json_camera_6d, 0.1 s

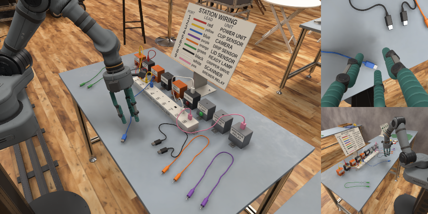R -117 40 893, 21 86 46, 81 11 -57, 45. Base. Camera 694, 0 -78 -62
{"arm": {"position": [-0.117, 0.040, 0.893], "rotation": [0.542, -0.496, 0.678, 0.814, 0.110, -0.570], "gripper": 0.045}, "base": [0.000, 0.000, 0.000]}

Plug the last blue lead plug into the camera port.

{"arm": {"position": [-0.141, 0.046, 0.892], "rotation": [0.766, -0.355, 0.535, 0.639, 0.334, -0.693], "gripper": 0.045}, "base": [0.000, 0.000, 0.000]}
